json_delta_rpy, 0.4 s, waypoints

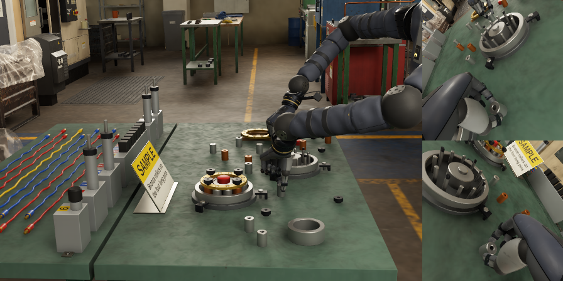R 475 -315 883, 0 0 -100, 76 64 0, 8, tips 15 31 124, 17 63 125, 6 44 71, -10 40 62, -21 40 56. L 536 91 883, 0 0 -100, -17 99 0, 8, tips 15 -30 124, 15 -63 125, 6 -44 72, -10 -40 64, -21 -39 58. Base. Camera 753 1590 1435, -2 -96 -27, -100 2 -3

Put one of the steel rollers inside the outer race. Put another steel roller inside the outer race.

{"right": {"position": {"x": -1.1, "y": 7.0, "z": 38.3}, "grip": 0.00, "thumb": {"thumb_x": 2.7, "thumb_y": 22.0, "thumb_z": -7.7}, "index": {"index_x": 2.1, "index_y": -21.8, "index_z": -8.0}, "middle": {"middle_x": 0.0, "middle_y": 0.1, "middle_z": -4.0}, "ring": {"ring_x": 0.0, "ring_y": 0.0, "ring_z": -3.9}, "little": {"little_x": 0.0, "little_y": 0.4, "little_z": -2.8}}, "left": {"position": {"x": -3.4, "y": -8.4, "z": 37.7}, "grip": 0.00, "thumb": {"thumb_x": 1.8, "thumb_y": -20.9, "thumb_z": -7.1}, "index": {"index_x": 3.5, "index_y": 20.3, "index_z": -7.4}, "middle": {"middle_x": 0.1, "middle_y": -0.1, "middle_z": -4.6}, "ring": {"ring_x": 0.1, "ring_y": 0.1, "ring_z": -4.6}, "little": {"little_x": 0.3, "little_y": 0.2, "little_z": -3.8}}}
